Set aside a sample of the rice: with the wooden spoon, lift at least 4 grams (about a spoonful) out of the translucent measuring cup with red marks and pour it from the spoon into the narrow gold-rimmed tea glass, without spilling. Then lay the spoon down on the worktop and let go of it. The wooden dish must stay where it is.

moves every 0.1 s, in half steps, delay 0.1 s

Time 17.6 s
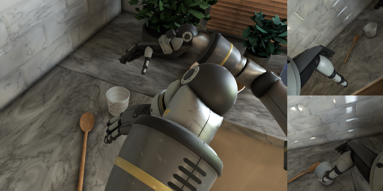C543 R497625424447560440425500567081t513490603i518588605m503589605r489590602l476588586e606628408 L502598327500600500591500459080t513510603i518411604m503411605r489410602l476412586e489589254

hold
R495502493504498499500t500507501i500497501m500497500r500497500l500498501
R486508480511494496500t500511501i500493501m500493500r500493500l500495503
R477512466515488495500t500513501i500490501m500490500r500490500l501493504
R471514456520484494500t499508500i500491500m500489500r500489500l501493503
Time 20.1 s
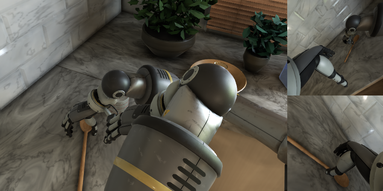C543 R462647370497600500400497492054t513506605i517573606m503573605r489573602l478570593e558628393 L502598326500600500591500459080t513510603i518411604m503411605r489410602l476412586e489589254

hold
R500514500t500503500i500497500m500496500r500497500l499500499
R502534502t500504500i500496500m500495500r500495500l500498499
R503550503t500504500i500496500m500495500r500495500l500498499
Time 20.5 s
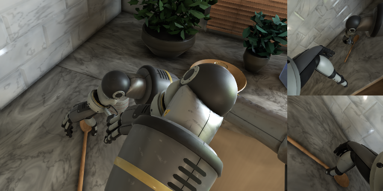C543 R462648369497600500400497492053t513507605i517572606m503572605r489573602l477573592e558628393 L502598326500600500591500459080t513510603i518411604m503411605r489410602l476412586e489589254

R502554502t500504500i500495500m500495500r500495500l500500499
R500546500t500504500i500496500m500495500r500495500l499502498
R500536500t500504500i500495500m500495500r500495500
R502524500t500504500i500495500m500495500r500495500l499507498
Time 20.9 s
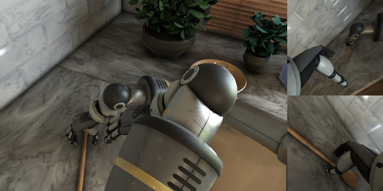C543 R462659370497600500400497492042t513511605i517567606m503566605r489566602l478569593e560634393 L502598327500600500591500459080t513510603i518411604m503411605r489410602l476412586e489589254

Rt500504500i500494500m500495500r500495500
Rt500504500i500494500m500495500r500495500l500504500
Rt500505500i500494500m500495500r500495500
Ri500494500m500495500r500495500
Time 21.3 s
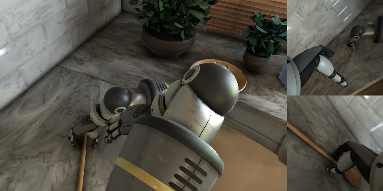C543 R462662370497600500400497492032t513514605i517559606m503559605r489559602l477576591e561635393 L502598326500600500591500459080t513510603i518411604m503411605r489410602l476412586e489589254

Rt500505500i500494500m500495500r500495500
Rt500506500i500494500m500494500r500495500
Ri500494500m500494500r500495500
Rt500507500i500494500m500494500r500495500
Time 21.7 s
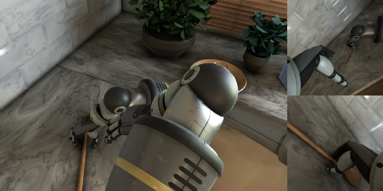C543 R463662370498600500400498492026t513515605i517553606m503554606r489554602l477575592e561635393 L502598326500600500591500459080t513510603i518411604m503411605r489410602l476412586e489589254

R498506500t500508500i500493500m500494500r500494500
Rt500508499i500493499m500494499r500494500
Rt500510499i500494499m500494499r500494500
Rt500510499m500495500r500494500
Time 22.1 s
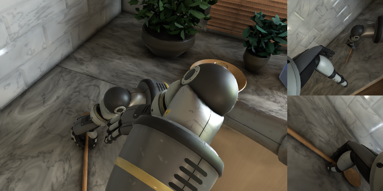C543 R462661370498600500400498492016t513518606i517546606m503547606r489548602l477575592e561635393 L502598326500600500591500459080t513510603i518411604m503411605r489410602l476412586e489589254

Ri500498500m500497500
Rt500505499m500500499r500497500
Rt501516496i500494498m500497498r500497499
Rt503527489i499488494m500494496r501496498l500499500
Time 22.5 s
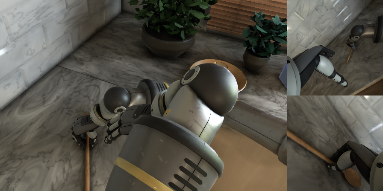C543 R462661370498600500400498492009t513521605i517543605m503543605r489543603l476575592e560635393 L502598326500600500591500459080t513510603i518411604m503411605r489410602l476412586e489589254

R498506500500502500500t504534485i499485492m501492496r501494497
hold
R500504500i499482491m501491495l500499500
Rt503530487l501498500
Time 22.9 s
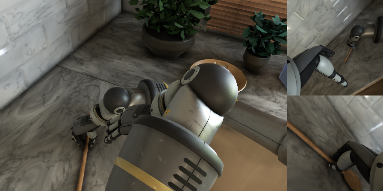C543 R462662370498600500400498493005t513525604i516543605m504543605r489542602l476574592e560635393 L502598326500600500591500459080t513510603i518411604m503411605r489410602l476412586e489589254

hold
Rt502530487
Rr500506500l498495501
Rr501506500
Rr501506500l499495500
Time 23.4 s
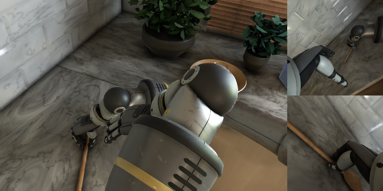C543 R462662370497600500400497493005t513525604i518543605m502543605r489543602l477571592e561635393 L502598326500600500591500459080t513510603i518411604m503411605r489410602l476412586e489589254

Rr501507500l500497500
Rr499508501l501497500
Rr498508501l501496500
Ri498481491
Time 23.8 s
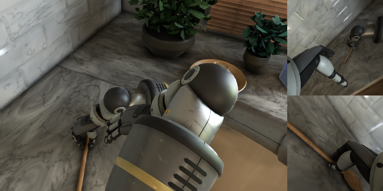C543 R462662370497600500400497493005t513525604i518543606m502543605r490551602l476566592e561635393 L502598326500600500591500459080t513510603i518411604m503411605r489410602l476412586e489589254

hold
hold
hold
R500492500
